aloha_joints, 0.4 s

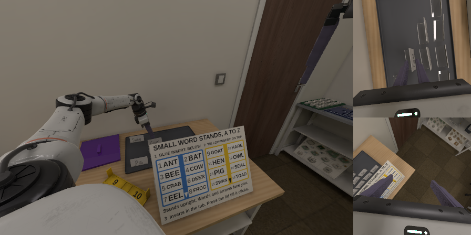R joints 130 -8 -91 37 -76 99 -141, 562 35 521, 40 6 -91, 14 -99 0, 128. L joints 87 79 -106 53 -66 65 -53, 445 665 84, 26 -10 -96, -36 -93 0, 24. Torso joints 393. Base. Camera 129 68 587, 57 66 -50, 75 -66 0
[1.515, 1.374, -1.844, 0.925, -1.146, 1.127, -0.926, 0.19, 2.269, -0.143, -1.580, 0.641, -1.323, 1.722, -2.458, 1.00, 0.393, 0.000, 0.000, 0.000]

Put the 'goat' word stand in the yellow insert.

[1.493, 1.365, -1.844, 0.912, -1.129, 1.112, -0.938, 0.19, 2.269, -0.145, -1.580, 0.638, -1.323, 1.723, -2.460, 1.00, 0.393, 0.000, 0.000, 0.000]
